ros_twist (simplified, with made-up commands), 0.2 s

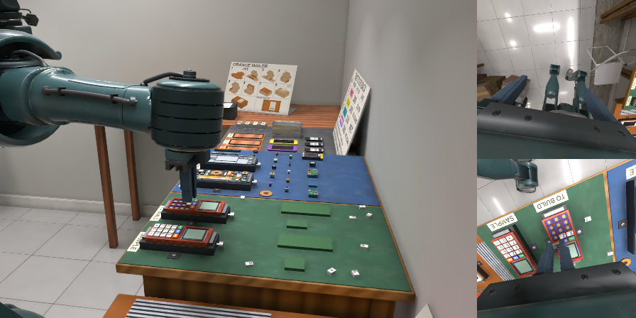R 299 -363 60, 0 0 -100, 98 19 0, 12. L 313 162 269, 0 0 -100, 0 -100 0, 110. Base. Camera -349 -828 428, 83 44 -34, 47 -88 0

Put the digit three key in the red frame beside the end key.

right_twist: {linear: {x: -0.007, y: 0.025, z: -0.019}, angular: {x: 0.04, y: 0.01, z: 0.53}}
right_gripper: {position: 0.010}
left_twist: {linear: {x: 0.000, y: 0.000, z: 0.000}, angular: {x: 0.00, y: 0.00, z: 0.00}}
left_gripper: {position: 0.110}
cmd_vel: {linear: {x: 0.000, y: 0.000}, angular: {z: 0.00}}
